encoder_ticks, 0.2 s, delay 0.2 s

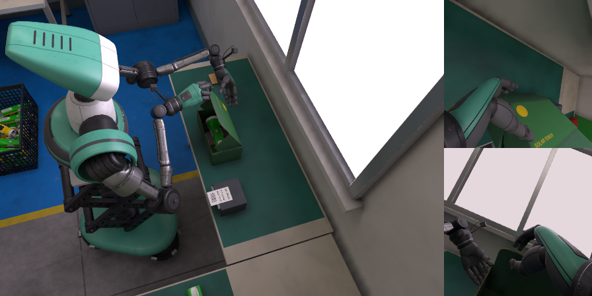R joints 33 19 -60 133 -36 -72 66, 460 56 286, 73 30 -61, 65 -3 76, 26, tips 15 27 125, 24 68 125, 7 67 125, -10 40 66, -21 39 60. L joints 49 14 -7 60 69 -94 52, 583 105 147, -39 -91 -16, -61 13 78, 96, tips 15 12 123, 21 -106 124, 4 -107 125, -13 -107 122, -28 -104 102. Torso joints 243. Base. Camera 180 -801 1323, 21 48 -85, 94 -34 4
2426,2267,1371,3556,1640,1229,2803,26,15,27,125,24,68,125,7,67,125,-10,40,66,-21,39,60,2605,2203,1969,2727,2828,977,2636,96,15,12,123,21,-106,124,4,-107,125,-13,-107,122,-28,-104,102,243,0,0,2048

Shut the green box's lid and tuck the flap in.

2429,2260,1369,3502,1624,1271,2833,11,15,35,125,24,60,125,7,59,125,-10,40,66,-21,39,60,2603,2192,1900,2756,2852,1014,2709,96,15,12,123,21,-106,124,4,-107,125,-13,-107,122,-28,-104,103,243,0,0,2048
